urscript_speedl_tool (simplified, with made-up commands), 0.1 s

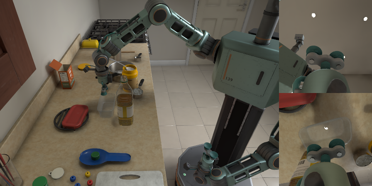R -185 589 846, 0 100 0, -2 0 100, 40. L 303 671 531, 0 -100 -2, 25 2 -97, 40. Camera 719, 0 58 82, 100 0 0

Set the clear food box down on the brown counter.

halt
